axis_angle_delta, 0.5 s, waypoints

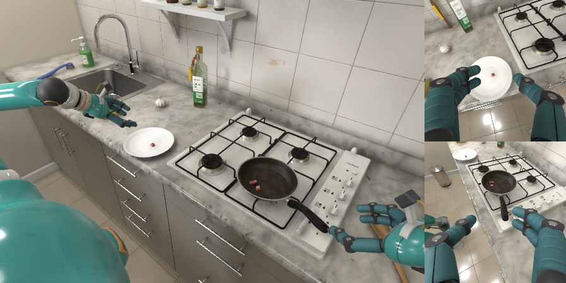R 461 -395 1121, 37 72 -58, 91 -41 8, 60, tips 0 -41 146, 12 36 147, -12 36 147. L 450 303 1091, 77 -10 -63, -28 -94 -20, 55, tips 0 40 146, 12 -32 147, -12 -32 147. Camera 50 -379 1540, 63 50 -60, 63 -77 1

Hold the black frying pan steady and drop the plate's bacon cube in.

right position: 5.2 1.3 -8.5; rotation: -0.32 0.88 0.34 7.0; gripper: 5.6; thumb: 0.0 0.4 0.0; index: 0.0 0.0 0.0; middle: 0.0 0.0 0.0
left position: 5.7 -0.3 -10.5; rotation: 0.80 0.21 0.56 12.0; gripper: 4.7; thumb: 0.0 -0.8 -0.1; index: 0.0 0.2 0.0; middle: 0.0 0.2 0.0
